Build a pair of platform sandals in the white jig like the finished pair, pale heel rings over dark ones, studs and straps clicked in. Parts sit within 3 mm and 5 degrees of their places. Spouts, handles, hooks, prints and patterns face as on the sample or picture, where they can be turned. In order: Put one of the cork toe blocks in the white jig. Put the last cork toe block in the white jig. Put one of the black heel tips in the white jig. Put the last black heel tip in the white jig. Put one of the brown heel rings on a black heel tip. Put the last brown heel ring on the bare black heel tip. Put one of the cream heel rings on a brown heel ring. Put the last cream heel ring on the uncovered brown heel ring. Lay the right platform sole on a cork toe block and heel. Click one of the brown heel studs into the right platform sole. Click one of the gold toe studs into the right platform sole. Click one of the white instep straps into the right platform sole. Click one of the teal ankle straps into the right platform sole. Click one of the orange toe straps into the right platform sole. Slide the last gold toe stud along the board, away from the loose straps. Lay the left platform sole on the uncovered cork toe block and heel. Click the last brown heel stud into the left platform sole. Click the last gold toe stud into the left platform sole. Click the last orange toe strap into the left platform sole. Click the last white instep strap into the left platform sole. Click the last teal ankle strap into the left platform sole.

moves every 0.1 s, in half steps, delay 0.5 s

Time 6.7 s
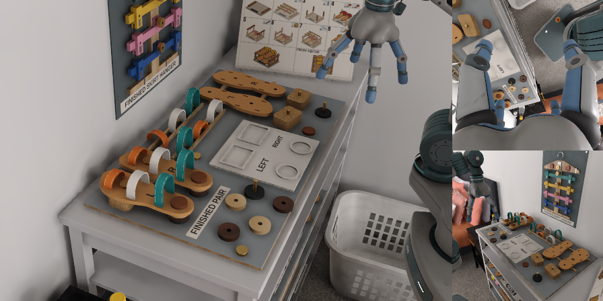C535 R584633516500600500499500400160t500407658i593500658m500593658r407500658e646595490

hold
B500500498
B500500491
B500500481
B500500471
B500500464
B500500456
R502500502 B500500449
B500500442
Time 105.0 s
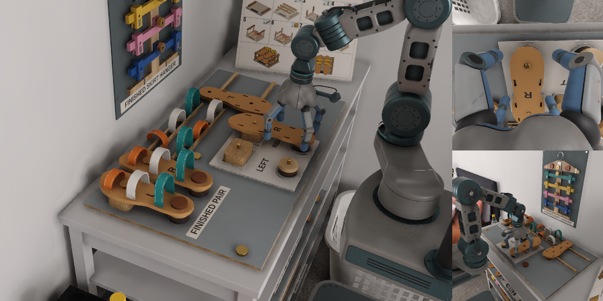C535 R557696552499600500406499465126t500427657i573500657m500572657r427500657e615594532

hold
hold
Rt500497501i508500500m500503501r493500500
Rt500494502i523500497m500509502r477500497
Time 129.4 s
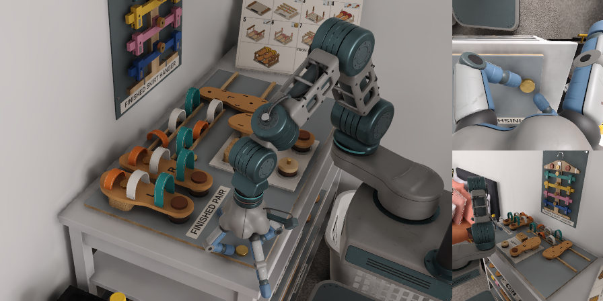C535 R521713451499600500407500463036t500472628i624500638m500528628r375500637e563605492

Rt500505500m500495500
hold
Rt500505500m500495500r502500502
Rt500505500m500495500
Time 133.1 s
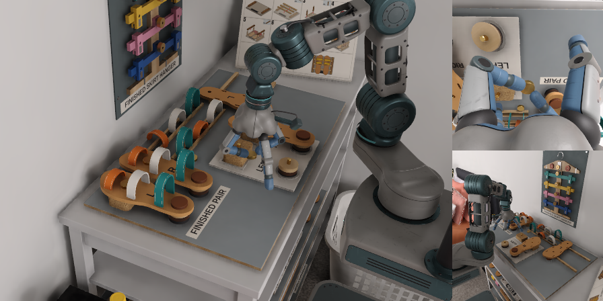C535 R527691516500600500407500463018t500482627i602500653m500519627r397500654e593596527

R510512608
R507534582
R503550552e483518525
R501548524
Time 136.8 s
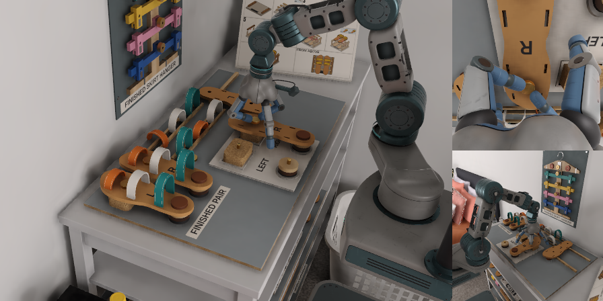C535 R532700562500600500407500463018t500482627i602500653m500519627r397500654e591600540

R500524500i497500502
R500530500i496500502r502500501
R500530500r504500502
hold
hold
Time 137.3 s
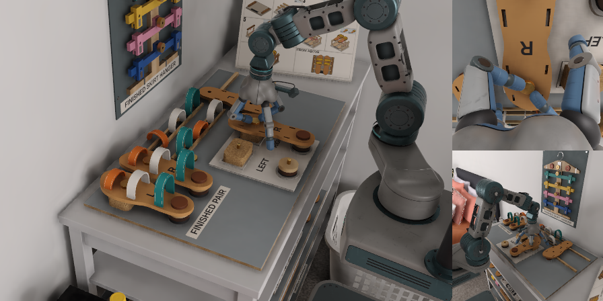C535 R532701562499600500407500463018t500482626i602500653m500518626r398500654e591600540

hold
hold
R498516498
R498508498
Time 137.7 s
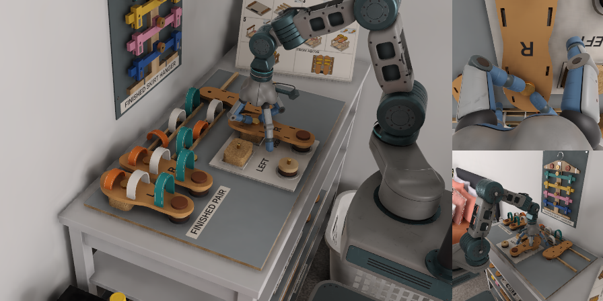C535 R532702562499600501407499463018t500481624i598500656m500519624r402500656e590600540

R498500498
R500494500
R500494500i499500500m500494496
hold
Rm500493494
hold
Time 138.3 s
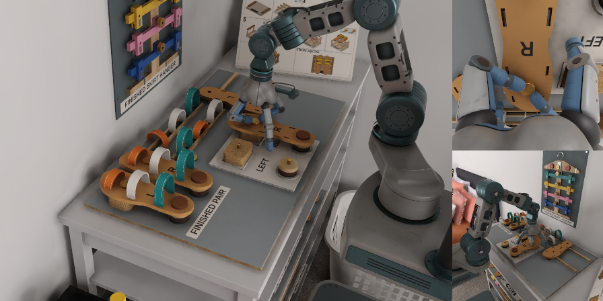C535 R532702562499600501407500463018t500481625i598500656m500519625r402500656e590600540

hold
hold
hold
R498500500
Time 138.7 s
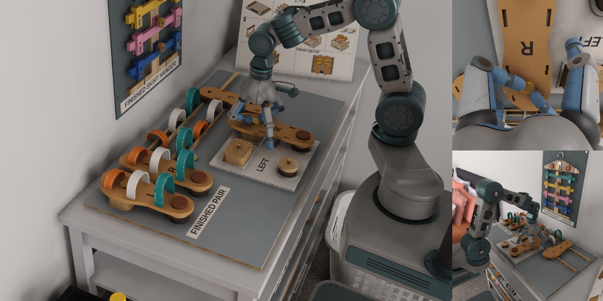C535 R532701562500600500407500463018t500482627i597500656m500518627r402500656e591600540

R498502500
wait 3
Rt500502498m500497497
Rt500500499m500500499
Rt500498500m500502500
Rt500496500m500505500
Rt500491501i508500496m500509501r493500496
Rt500493500i517500490r485500491
Rt500496500i516500491r485500491
Ri517500489r486500490
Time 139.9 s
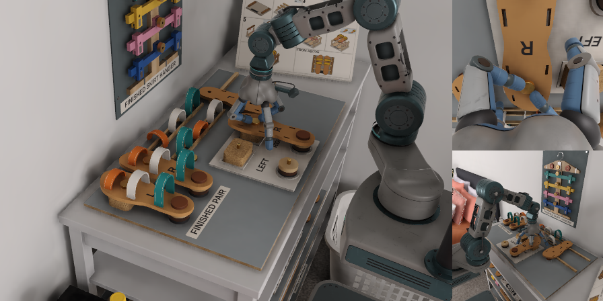C535 R532701562500600500407500463019t500481627i597500656m500519627r402500656e591600540

Ri512500491r489500492
Ri508500493r491500493
Ri504500496r494500495
Rr496500496
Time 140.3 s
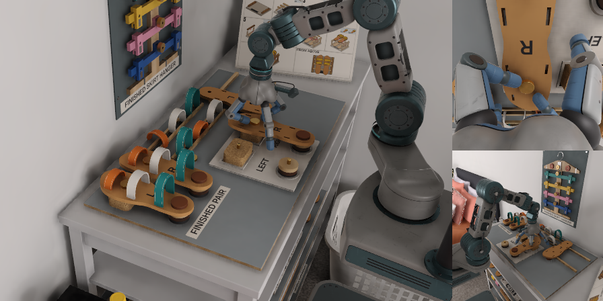C535 R532701562500600500407500463034t500473627i608500650m500526628r393500650e590600540

Ri502500498
R500492500
R500480500r499500500
R500464500
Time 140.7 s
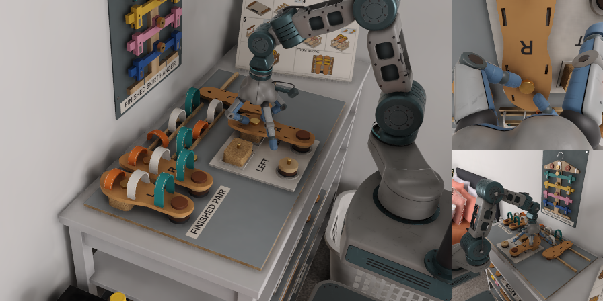C535 R532701562500600500407500463036t500473627i622500640m500527628r379500641e590600540

R500448500
R500446498
R500458498
R500476500
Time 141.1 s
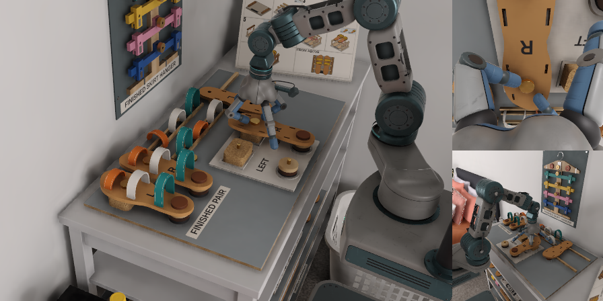C535 R532700562500600500407500463036t500473627i624500638m500527628r377500638e591600540

R500490502
hold
R500500500
hold
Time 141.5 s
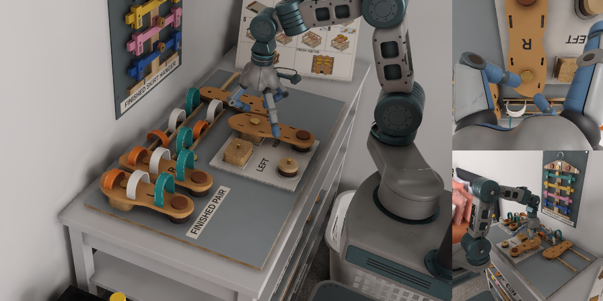C535 R532690562499600500407500463036t500473627i624500638m500527628r376500638e594598538

Rt500498504i498500502m500502504r501500501
Rt500485519i491500508m500515519r508500507
Rt500466529i481500514m500539530r519500514
Rt500447524i474500516m500553525r526500516
Rt500451510i477500513m500546512r523500513
Ri486500507
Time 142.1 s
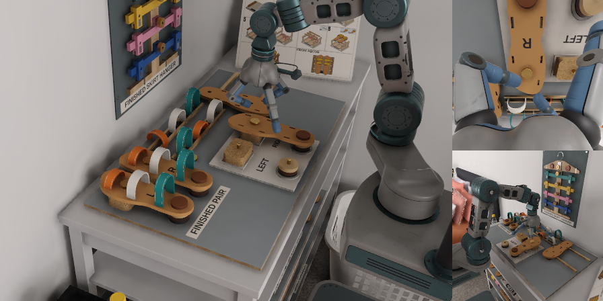C535 R532688562500600500407500463036t500473627i624500638m500527628r376500638e595598538

Rm500516498
Rm500508498
Rr501500500
Rt500505500i501500498m500499499r498500498
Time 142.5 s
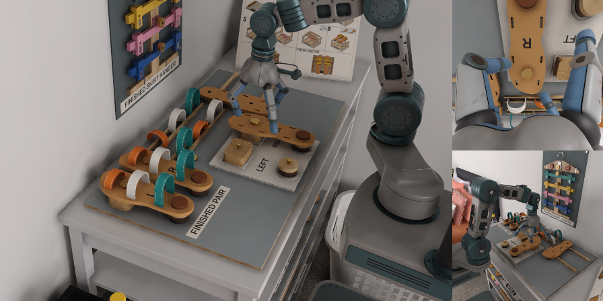C535 R532688562500600500407500463106t500437657i608500651m500562657r392500651e595598538

Rt500524506i485500505m500484505r514500505
Rt500529506i484500505m500484505r516500505
Rt500530504i484500505m500483504r516500505
Rt500530500i489500502m500483503r510500502
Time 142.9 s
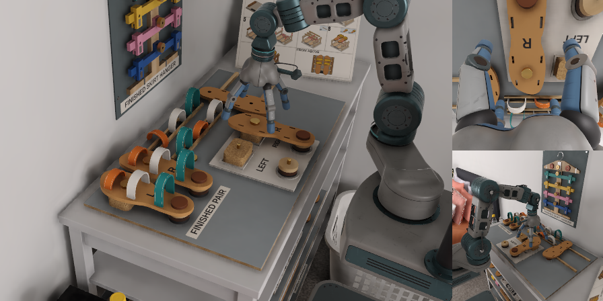C535 R532688562500600500407500463160t500407658i594500657m500592658r406500658e595598538

Rt500529498i492500501m500483503r507500501
Rt500525495i493500500m500483501r506500500
Rt500517494i494500500m500483500r506500500
Rt500509496i494500500m500483500r506500500
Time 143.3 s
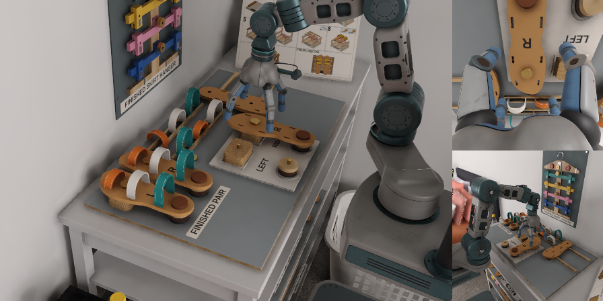C535 R532688562500600500407500463135t500428663i584500661m500582661r415500661e595598538

Ri494500500m500483499r506500500
Ri494500500m500483498r506500500
Ri494500500m500486498r505500500
Ri495500499m500490497r505500499
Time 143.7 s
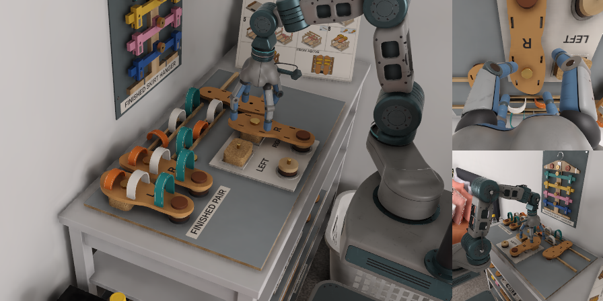C535 R532688562500600500407500463073t500468660i571500663m500560664r428500663e595598538

R496492500i496500499m500493497r504500499
R490476501500502500500i496500499m500495497r504500499
R468468504502508504500i495500499m500495497r505500499
R436474508502520508500i495500499m500496498r505500499
